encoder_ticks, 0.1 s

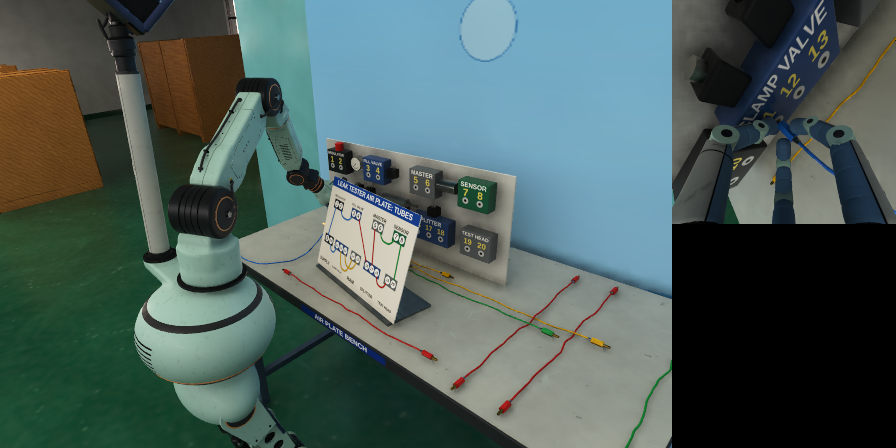R joints -29 47 99 -103 31 -59, 621 222 117, 70 -15 -70, -72 -11 -69, 18, tips 0 -18 147, 14 8 146, -15 8 146. Torso joints 318. Base. Camera -376 -929 738, 58 71 -41, 75 -66 -7
1713,2585,3172,874,2395,1373,18,0,-18,147,14,8,146,-15,8,146,318,0,0,2048

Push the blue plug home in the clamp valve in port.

1712,2582,3178,869,2396,1379,19,0,-18,147,15,8,146,-15,9,146,318,0,0,2048
